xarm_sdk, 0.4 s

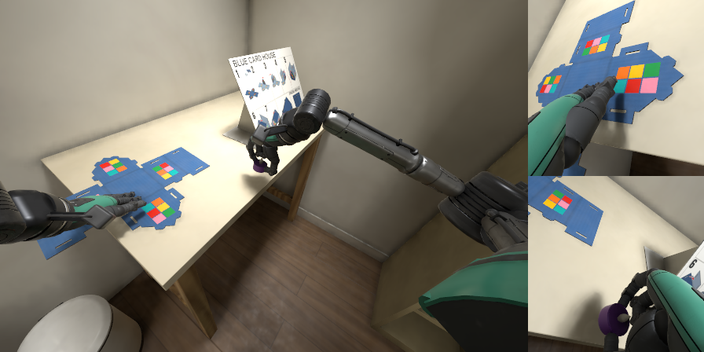R 535 -213 902, 1 0 -100, 96 28 1, 19, tips 17 23 107, 17 69 108, 6 45 62, -10 43 56, -22 42 51. L 488 139 835, -6 4 -100, -93 35 7, 30, tips 56 -104 75, 26 -141 100, 4 -156 99, -18 -145 98, -40 -122 86. Base. Camera 172 -36 1229, 66 -35 -66, -39 -92 8
right.set_servo_cartesian([535.3, -213.2, 901.9, 179.6, 0.3, 106.1])
right.set_gripper_position(170)
right.move_thumb(16.9, 22.9, 106.7)
right.move_index(17.0, 69.2, 107.8)
right.move_middle(6.0, 44.8, 62.4)
right.move_ring(-10.0, 42.9, 55.7)
right.move_little(-21.9, 41.8, 50.5)
left.set_servo_cartesian([487.5, 138.8, 834.9, 176.1, 0.8, -110.8])
left.set_gripper_position(265)
left.move_thumb(55.5, -103.7, 74.6)
left.move_index(25.5, -141.4, 99.7)
left.move_middle(3.8, -156.0, 99.2)
left.move_ring(-17.8, -144.7, 98.0)
left.move_little(-39.8, -122.4, 85.5)
base.move(0.0, 0.0, 0.0)

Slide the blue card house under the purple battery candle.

right.set_servo_cartesian([544.4, -120.6, 902.5, 179.4, 0.0, 115.9])
right.set_gripper_position(38)
right.move_thumb(17.5, 29.8, 104.4)
right.move_index(18.3, 61.1, 105.1)
right.move_middle(6.0, 44.3, 62.7)
right.move_ring(-10.4, 42.3, 55.9)
right.move_little(-21.2, 41.0, 51.2)
left.set_servo_cartesian([451.6, 93.4, 831.7, 175.3, 0.7, -110.9])
left.set_gripper_position(245)
left.move_thumb(55.6, -103.7, 74.6)
left.move_index(27.5, -144.0, 95.0)
left.move_middle(4.5, -152.8, 102.3)
left.move_ring(-17.9, -144.8, 97.8)
left.move_little(-40.2, -122.9, 85.2)
base.move(0.1, 0.0, 0.0)
